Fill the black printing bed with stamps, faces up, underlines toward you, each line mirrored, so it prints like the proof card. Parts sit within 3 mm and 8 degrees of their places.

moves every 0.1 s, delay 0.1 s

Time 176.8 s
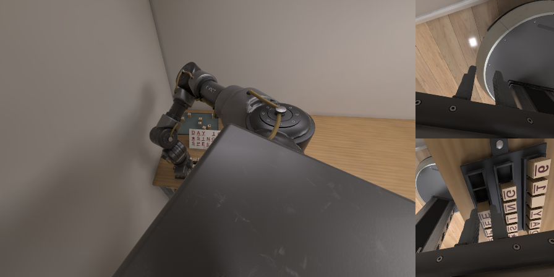C553 R475673323514599499508500600019e487572370 L461777180500600500554500584030e449646173 E442553

R500502499
R500502499
R500502500
R500502500
hold
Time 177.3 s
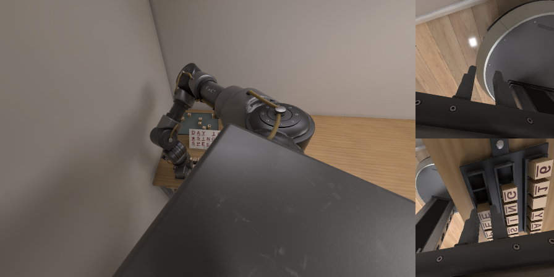C553 R475674323514599499508500600019e487572370 L461777180500600500554500584030e449646173 E442553

R500502500
R500502500
R500502500
R500502500
R500502500
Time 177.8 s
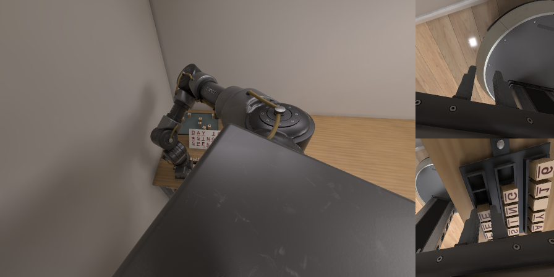C553 R475675323514599499508500600019e487573370 L461777180500600500554500584030e449646173 E442553

R500502500
R500503500
hold
hold
hold
hold
R501502500
hold
R500500500
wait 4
R500500500500500500511
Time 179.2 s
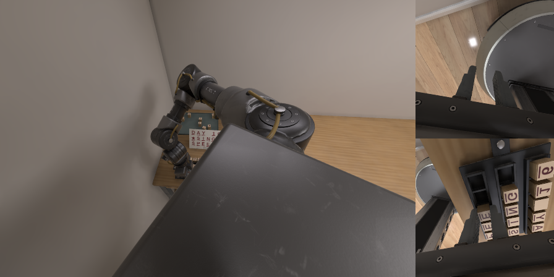C553 R475675323514599499508500600019e487573370 L461777180500600500554500584030e449646173 E442553

hold
hold
hold
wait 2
R500490500500500500503
R500478501
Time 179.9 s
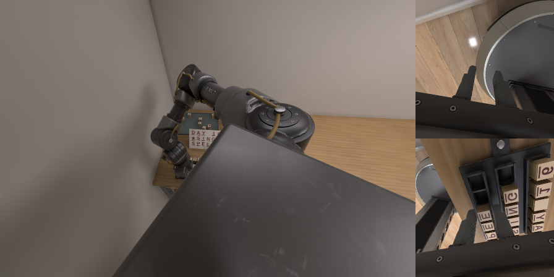C553 R475675323514599499508500600030e487573370 L461777180500600500554500584030e449646173 E442553

R500463503500501501500
R502454507500503501500
R504448516499505501500
R507449527499506502500
R510455538498507502500e553459520
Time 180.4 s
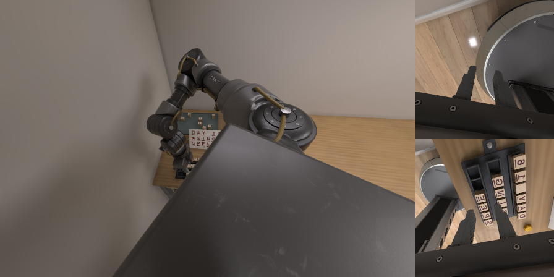C553 R476657326513599498511501599033e492560375 L461777180500600500554500584030e449646173 E442553

R512463547498507502500
R513473553498507502500
R514481557499506503500
R515488560499506503500
R515492561499507503500
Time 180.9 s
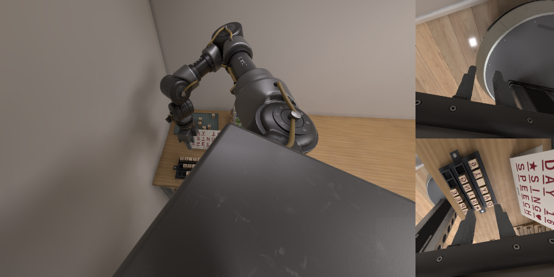C553 R481640349508600494523504597033e522546382 L461777180500600500554500584030e449646173 E442553

R514497560499507502500e541499499
R514501560500507502500e532500498
R514506560500507503500e524503497
R514512560500507503500
R513520557500507503500
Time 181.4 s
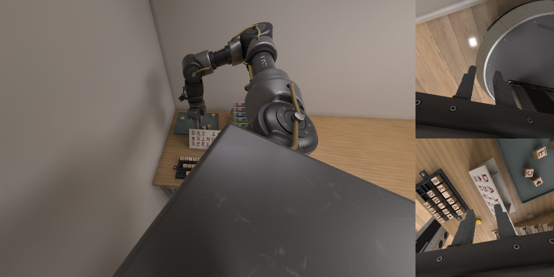C553 R489639378502600491534508594033e543546382 L461777180500600500554500584030e449646173 E442553

R513529553500507503500
R510539544500507503500
R508547534501507502500
R504547520501505502500
R502542509
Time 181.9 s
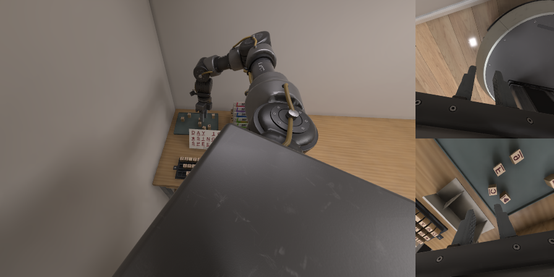C553 R495655402496599490544511589033e542553382 L461777180500600500554500584030e449646173 E442553

R499529502
R499517500
R499507499
hold
hold
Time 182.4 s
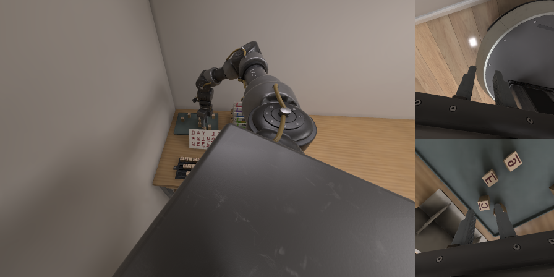C553 R495668405495599490546511588033e538560382 L461777180500600500554500584030e449646173 E442553

hold
R497507498500501500500
R495514496500502500500
R496520496
R498520498500501500500
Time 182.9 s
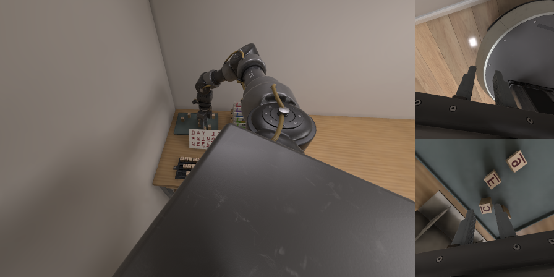C553 R494671404495599491547511587033e537561382 L461777180500600500554500584030e449646173 E442553

R500515500
R500508500500500500476
R500503500
hold
R500501500
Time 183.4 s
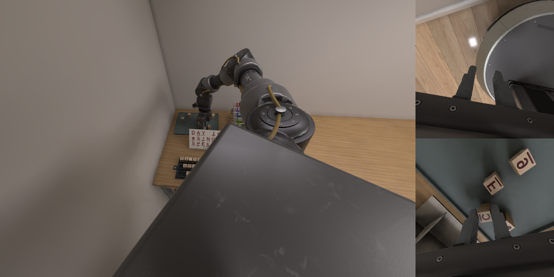C553 R494677404495599490548511587019e534565382 L461777180500600500554500584030e449646173 E442553

hold
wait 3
R500494500e500492501
R500486500e504487501
R500477500e509485501
R501471499
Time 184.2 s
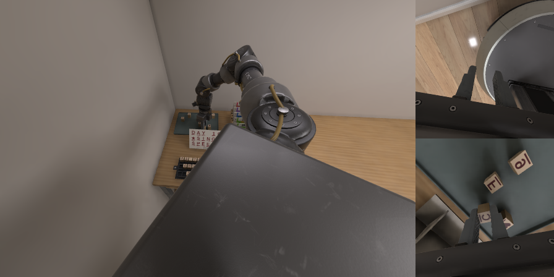C553 R494673404495599491548511587019e534563382 L461777180500600500554500584030e449646172 E442553

R500461497500499500500
R498453494500497500500
R496446488501496499500
R494446481501494499500
R491451471501494499500
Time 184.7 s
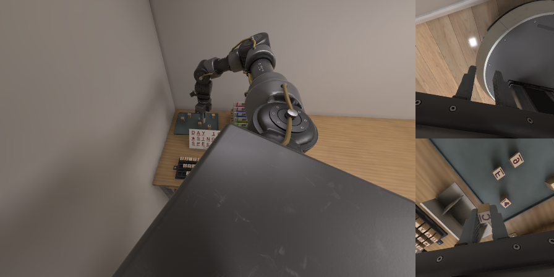C553 R493652401495600492544509589019e543553382 L461777180500600500554500584030e449646173 E442553

R488456463501494499500
R487466455501494498500e499485499
R485473450501493499500e493486500
R483482446501493499500
R482488444500494499500
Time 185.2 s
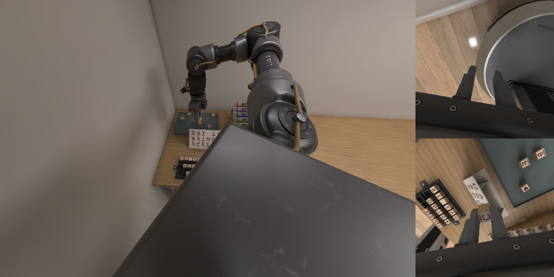C553 R487634381497600494534506594019e546545381 L461777180500600500554500584030e449646173 E442553

R483494442500494499500
R482498443501494499500
R482503443501494499500e455494501
R482507443501494500500e449496499
R483513444501494500500e443501496
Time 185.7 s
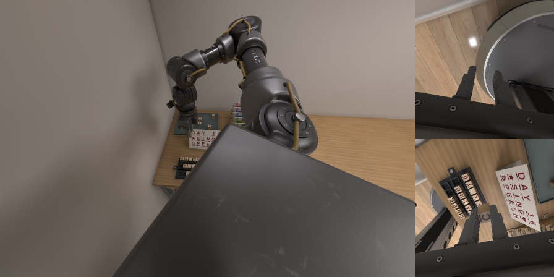C553 R478632353499600497525504597019e531542382 L461777180500600500554500584030e449646173 E442553

R484519446500494500500e439509492
R485528452500494500500
R486536457501493500500
R490544466501493500500
R492550474501494500500
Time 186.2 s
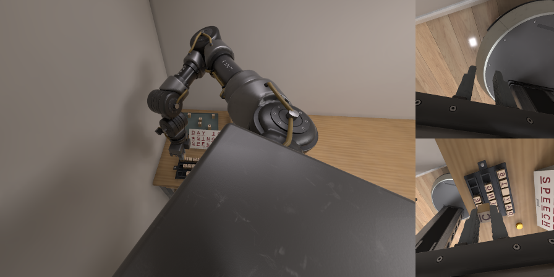C553 R470645329500600498513502599019e501548378 L461777180500600500554500584030e449646173 E442553

R495552484501496500500
R498550492501497500500e487538490
R500540497e496529494
R500528500
R500516500
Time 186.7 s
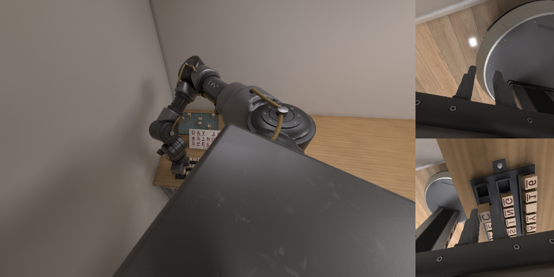C553 R469668323500600500508500600019e490567372 L461777180500600500554500584030e449646173 E442553

R500509500
R500504500
hold
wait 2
R500500501
R500501501
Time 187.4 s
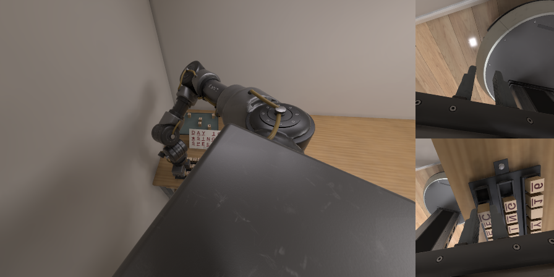C553 R469672323500600500508500600019e490571372 L461777180500600500554500584030e449646173 E442553

R500503501
R500505500
R500506500
R500506500
R500506500
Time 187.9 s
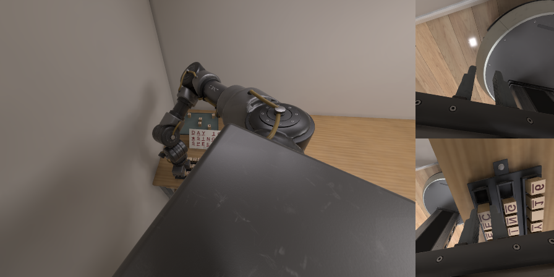C553 R469673324500600500508500600019e491573372 L461777180500600500554500584030e449646173 E442553

R500506500
R500504500
R500502500
hold
hold
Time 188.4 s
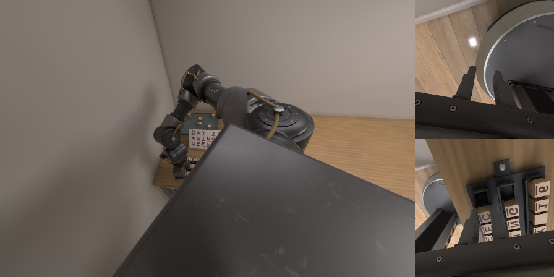C553 R469676324500600500508500600019e491574371 L461777180500600500554500584030e449646173 E442553

R500500500500500500511
hold
hold
R500499500
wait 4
R500491500
R500479500
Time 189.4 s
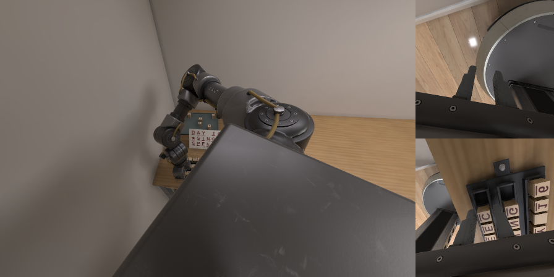C553 R469676324500600500508500600030e491574371 L461777180500600500554500584030e449646173 E442553

R501465503500504501500
R503457507500509500500
R507453516500515500500
R511455526500518499500e528458516
R516462536500520500500
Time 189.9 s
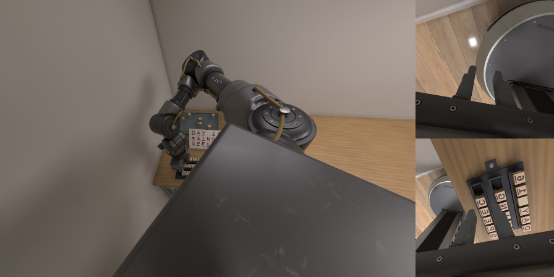C553 R470659327499600500519500598030e495562375 L461777180500600500554500584030e449646173 E442553

R518470542500521500500
R521478547500522499500
R521483550500522499500
R521488550500521500500
R521492551501521500500
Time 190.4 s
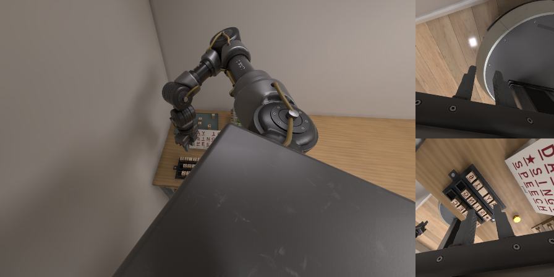C553 R479644347500600500552500585030e520549382 L461777180500600500554500584030e449646173 E442553

R521496552501521500500e546497499
R521499552500521500500
R521501552500521500500
R522503552500521499500
R522506552501521499500
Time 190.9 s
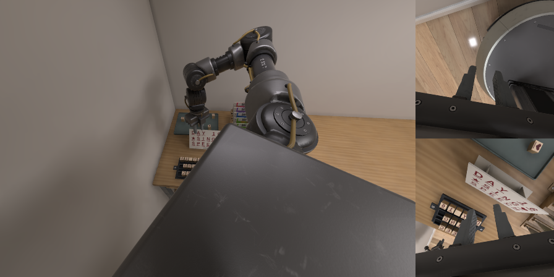C553 R489643373499600500579501561030e544549382 L461777180500600500554500584030e450646173 E442553

R521510551501521500500
R520517549501521500500
R519523546501521500500
R517533540501521500500e494509502
R513540532501520500500
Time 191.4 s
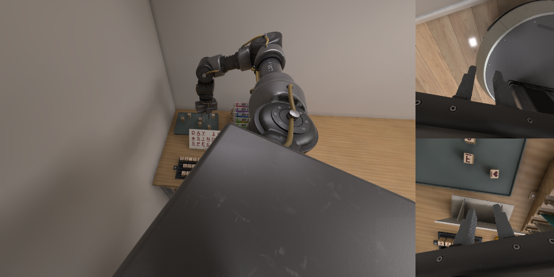C553 R500649397500600500596500529030e551552381 L461777180500600500554500584030e450646173 E442553

R508541521501515500500
R504537510501509500500
R501526503
R500516500
R499507499500500500500
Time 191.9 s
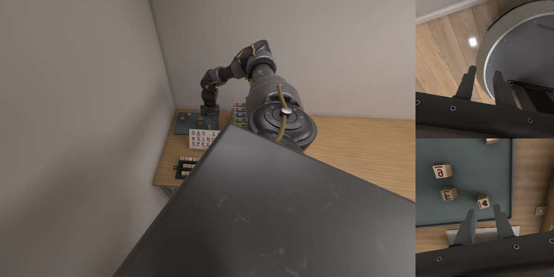C553 R504667407500600500600500507030e545559381 L461777180500600500554500584030e450646173 E442553

hold
R499500500
hold
hold
R499506501
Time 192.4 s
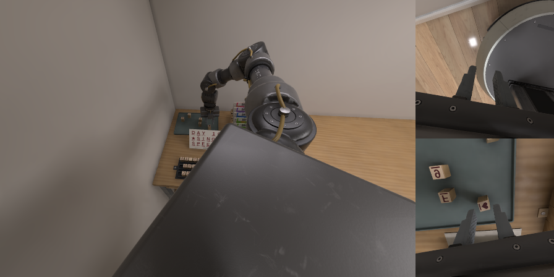C553 R504669407500600500600500507030e544560382 L461777180500600500554500584030e450646173 E442553

R498513502
R499518501
R499518500
R500514500
R500507500500500500479
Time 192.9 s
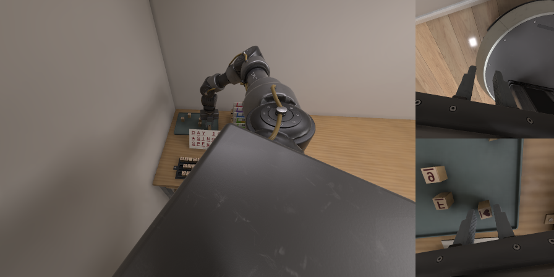C553 R503676407500600500600500507030e541563382 L461777180500600500554500584030e450646173 E442553

R500503500
hold
hold
hold
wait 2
R500493500
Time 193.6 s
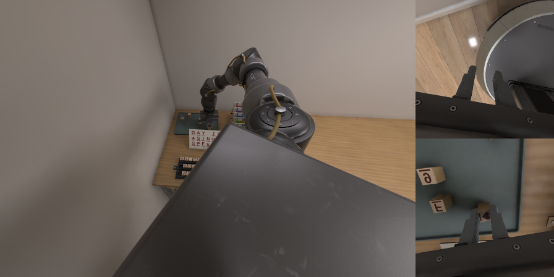C553 R503677407500600500600500507019e540564382 L461777180500600500554500584030e450646173 E442553

R500486500
R500478500
R501472499500499500500
R499462497500495500500
R497453494500490500500e517475499
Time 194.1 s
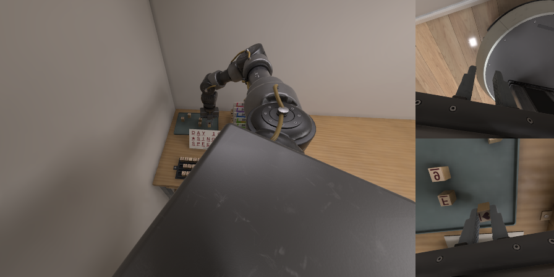C553 R503669407500600500600500507019e543560382 L461777180500600500554500584030e450646173 E442553

R493450487500485500500
R489452480500482500500
R485457471500480499500
R482464465499480499500
R478472459499479499500
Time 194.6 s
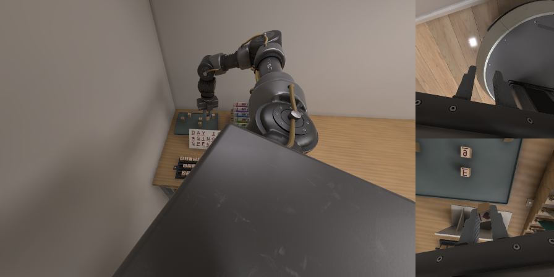C553 R499646400500600501595500532019e551550381 L461777180500600500554500584030e449646173 E442553

R476479456499479500500
R474486453500479500500
R474491452499479500500e473491503
R473495451499479500500e468491504
R474498452499480500500e462493502
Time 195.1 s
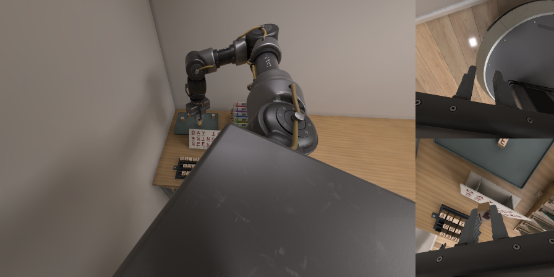C553 R488636379500600501578499563019e544546382 L461777180500600500554500584030e449646173 E442553

R474502451499480500500e457496501
R474505452499480500500
R475510452500479500500
R475515453500479500500
R477522456499479500500
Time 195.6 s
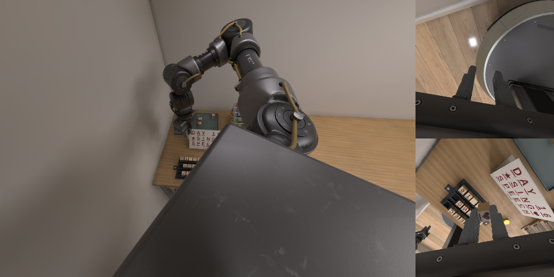C553 R475638355500600501551500586019e523544382 L461777180500600500554500584030e449646173 E442553

R478529460499480500500
R482537467500480501500e457525489
R486544474500480501500e464531488
R492547484500484501500e477533490
R495547491499489500500
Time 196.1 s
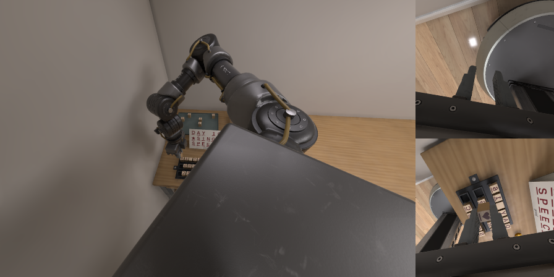C553 R465653337500600500518500598019e499555378 L461777180500600500554500584030e450646173 E442553

R498539496500494501500
R500528499
R500517500
R500509500500500500500
R500504500
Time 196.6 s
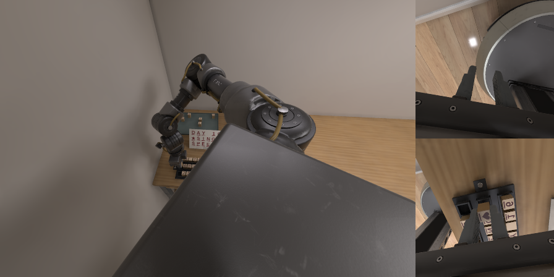C553 R464670334499600500508500600019e495567375 L461777180500600500554500584030e449646173 E442553

hold
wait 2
R500500500
R500501500
R500503500
R501505500
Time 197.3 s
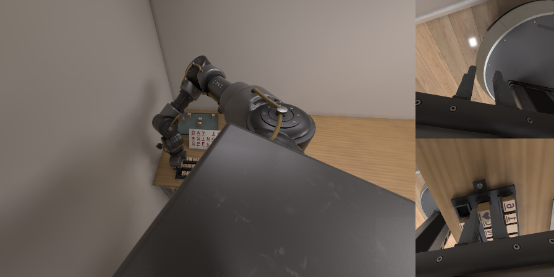C553 R464672335500600500507500600019e495568375 L461777180500600500554500584030e449646173 E442553

R501506500
R500506500
R500506500
R500506500
R500505500
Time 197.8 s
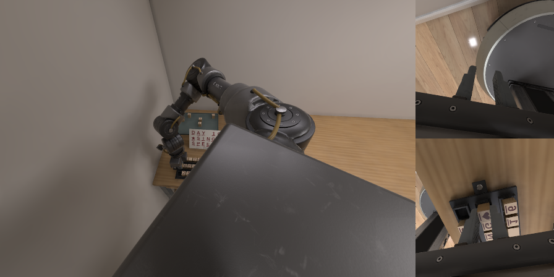C553 R464674335500600500507500600019e495570374 L461777180500600500554500584030e449646173 E442553

hold
hold
hold
R500500500500500500511
hold
hold
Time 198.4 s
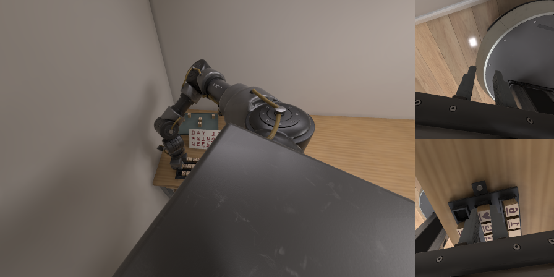C553 R464676335500600500507500600019e495571374 L461777180500600500554500584030e449646173 E442553

R500499500
hold
hold
hold
R500491500
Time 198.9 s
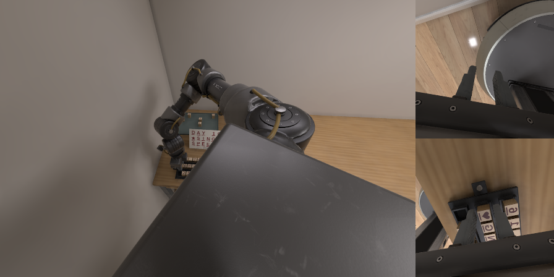C553 R464675335500600500507500600030e495571374 L461777180500600500554500584030e449646173 E442553

R501480501500501500500
R502466503500504501500
R504459507500508502500e513468510
R508456517500514503500
R513460525501518503500
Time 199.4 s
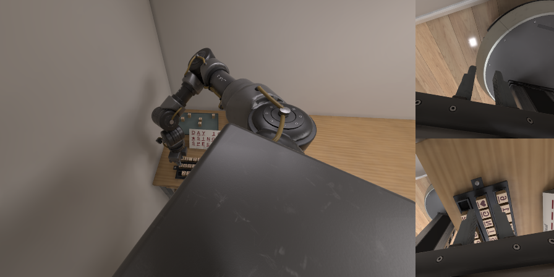C553 R465662337497600500515500599030e499563377 L461777180500600500554500584030e449646173 E442553

R517465534501520503500
R519472539501520503500
R521479543501520503500
R522483545502520504500
R523487546503520504500
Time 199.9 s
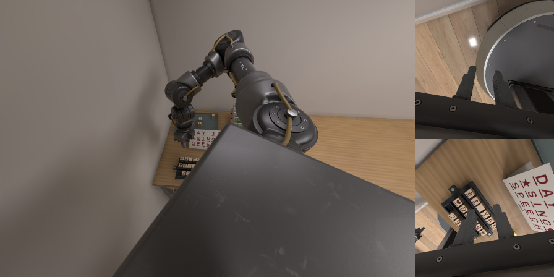C553 R473647354492600504547501588030e521552382 L461777180500600500554500584030e450646173 E442553

R523490547503521503500
R522493547503521503500
R522495548503520503500e538498495
R522497548503520503500e533498495
R522498547503520502500
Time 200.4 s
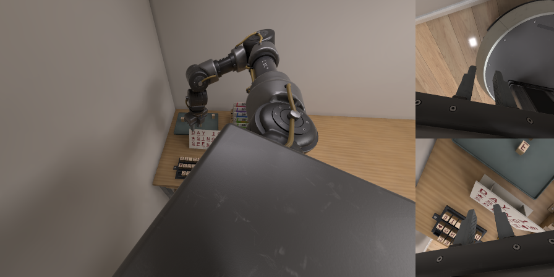C553 R485643378489599512574501567030e545550382 L461777180500600500554500584030e449646173 E442553

R523499547504520502500
R524500548504520502500
R524502548504521502500
R523504547504521501500
R522507546505520501500
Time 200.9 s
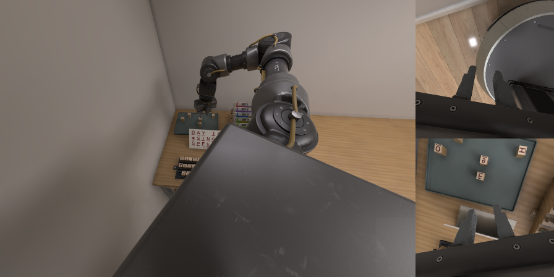C553 R496643401491597520593501537030e557551379 L461777180500600500554500584030e449646173 E442553

R522510547505520501500
R522515546505519501500
R521520545504517500500
R520529541503511500500e486507504
R517537536e480510505
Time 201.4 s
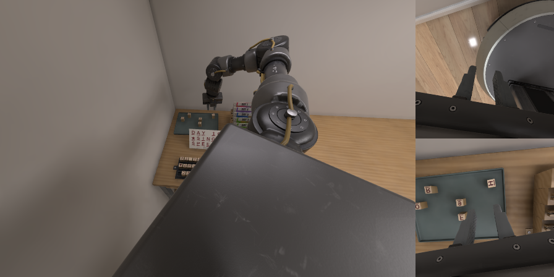C553 R507650424498596529600500506030e557554379 L461777180500600500554500584030e449646173 E442553

R511539524501501500500
R506536512
R502526503
R500516499
R499506499
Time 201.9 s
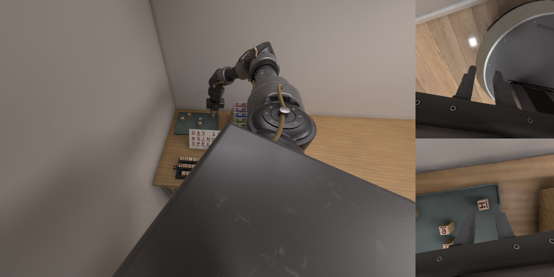C553 R512667432499596530600500503030e549560381 L461777180500600500554500584030e449646173 E442553

hold
hold
R498507505
R497514509e488513501
R497520508
R499520504
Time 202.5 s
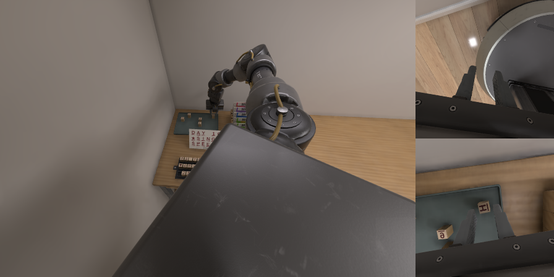C553 R511670434499595530600500504030e546562381 L461777180500600500554500584030e449646173 E442553

R500514501
R501507500500500500479
R500503499
hold
hold
